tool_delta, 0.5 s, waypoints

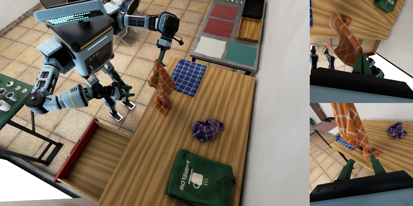R -197 828 581, 83 47 30, 34 -1 -94, 52. L -4 672 682, -32 78 -54, -30 -62 -72, 2. Base. Camera 1852, -5 86 51, 100 5 0

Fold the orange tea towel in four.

L500500500500500500498 B500500500
